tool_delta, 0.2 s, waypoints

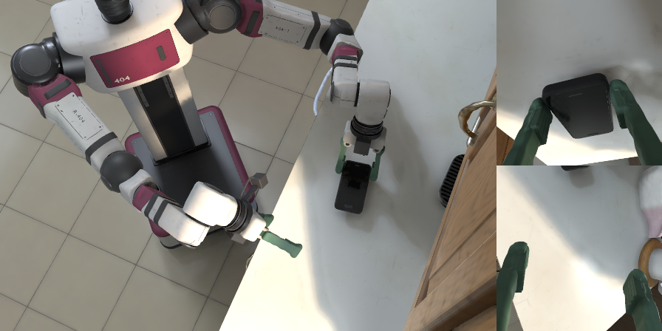R -26 1226 352, 63 77 -9, 50 -50 -71, 100. L 151 1310 527, -11 91 -40, 96 0 -27, 63. Camera 1355, -7 92 38, 100 8 0

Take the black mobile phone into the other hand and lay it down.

R500500500500500500500 L512501520500500500491
